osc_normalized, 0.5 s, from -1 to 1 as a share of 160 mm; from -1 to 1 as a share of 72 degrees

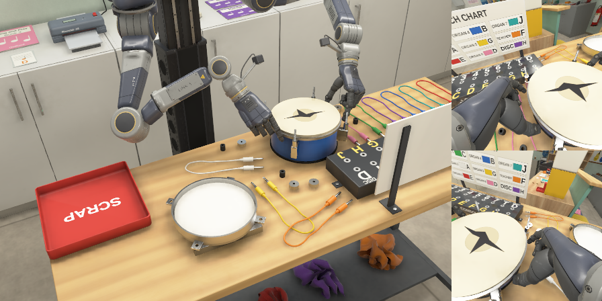R 433 27 87, 5 45 -89, 99 -10 0, 54, tips 15 -1 125, 15 93 125, 6 44 74, -10 41 66, -21 39 59. L 454 247 87, -5 -45 -89, -100 10 0, 55, tips 15 1 124, 15 -94 126, 6 -44 74, -10 -40 66, -21 -39 59. Base. Camera 1361 -614 866, -71 37 -60, 50 86 -6

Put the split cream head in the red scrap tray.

[0.004, 0.064, 0.000, 0.000, 0.000, 0.000, -0.14, 0.000, 0.000, 0.000, 0.000, 0.000, 0.000, 0.000, 0.000, 0.000, 0.000, 0.000, 0.000, 0.000, 0.000, 0.000, -0.006, -0.061, 0.003, 0.000, 0.000, 0.000, -0.15, 0.000, 0.000, 0.000, 0.000, 0.000, 0.000, 0.000, 0.000, 0.000, 0.000, 0.000, 0.000, 0.000, 0.000, 0.000, 0.000, 0.000, 0.000]
